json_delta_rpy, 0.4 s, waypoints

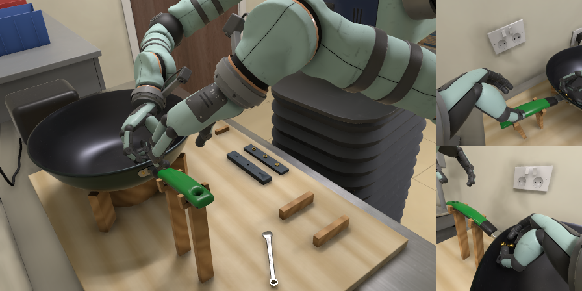R 578 -14 1009, 13 71 -69, 97 6 24, 9, tips 14 23 91, 15 54 92, 5 36 59. L 603 122 1113, -5 -45 -89, -99 11 0, 46, tips 12 -10 105, 18 -69 105, 3 -69 105. Base. Camera 831 484 1397, -52 -65 -56, -75 66 -7

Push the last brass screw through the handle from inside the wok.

{"right": {"position": {"x": 0.1, "y": -3.8, "z": 2.3}, "thumb": {"thumb_x": 0.2, "thumb_y": 1.0, "thumb_z": -0.6}, "index": {"index_x": -0.1, "index_y": 0.7, "index_z": 0.0}, "middle": {"middle_x": 0.0, "middle_y": 0.1, "middle_z": 2.8}}, "left": {"position": {"x": 0.0, "y": -0.1, "z": 0.0}, "thumb": {"thumb_x": 0.1, "thumb_y": 0.7, "thumb_z": 0.0}, "index": {"index_x": 0.0, "index_y": -0.4, "index_z": 0.0}, "middle": {"middle_x": 0.0, "middle_y": 0.2, "middle_z": 0.0}}}
